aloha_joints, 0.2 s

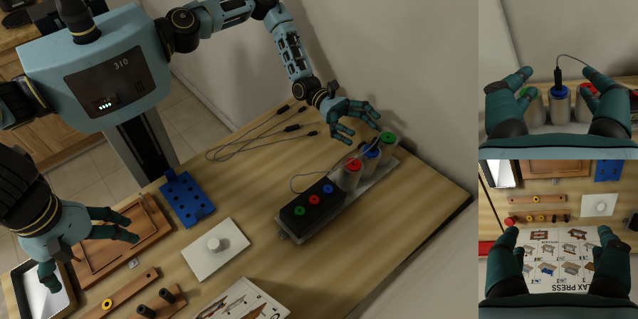R joints 129 27 -116 67 -56 98 125, 538 -184 316, 0 0 -100, 0 100 0, 112, tips 19 -66 131, 19 66 131, -19 66 131, -19 -66 131. L joints 64 95 -99 104 99 39 73, 546 484 155, 100 -3 5, -3 -100 -6, 71, tips 19 43 131, 19 -45 131, -19 -44 132, -19 44 131. Torso joints 698. Base. Camera 834 -44 776, -53 27 -81, 56 82 -9
[1.122, 1.650, -1.732, 1.816, 1.723, 0.672, 1.279, 0.64, 0.019, 0.043, 0.131, 0.019, -0.045, 0.131, -0.019, -0.044, 0.132, -0.019, 0.044, 0.131, 2.253, 0.464, -2.021, 1.165, -0.980, 1.716, 2.176, 1.00, 0.019, -0.066, 0.131, 0.019, 0.066, 0.131, -0.019, 0.066, 0.131, -0.019, -0.066, 0.131, 0.698, 0.000, 0.000, 0.000]

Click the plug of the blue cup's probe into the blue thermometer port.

[1.211, 1.836, -1.699, 1.944, 1.590, 0.351, 1.162, 0.67, 0.018, 0.045, 0.131, 0.019, -0.046, 0.131, -0.019, -0.046, 0.131, -0.019, 0.046, 0.131, 2.251, 0.463, -2.021, 1.163, -0.980, 1.715, 2.175, 1.00, 0.019, -0.066, 0.131, 0.019, 0.066, 0.131, -0.019, 0.066, 0.131, -0.019, -0.066, 0.131, 0.698, 0.000, 0.000, 0.000]
